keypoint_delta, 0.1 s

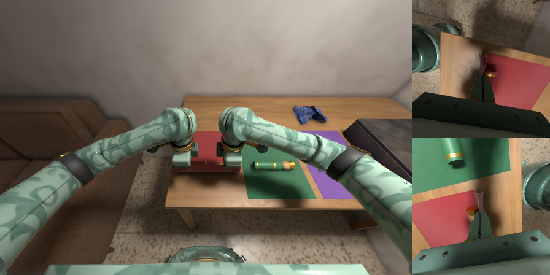R 77 448 246, 0 100 0, 0 0 -100, 2. L -71 447 247, -1 100 1, 1 -1 100, 2. Base. Head 0 50. Camera 527, 0 77 64, 100 0 0

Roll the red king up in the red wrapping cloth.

R500500502500501494500501503 L500500500500501496500501505 B500500500 E499500
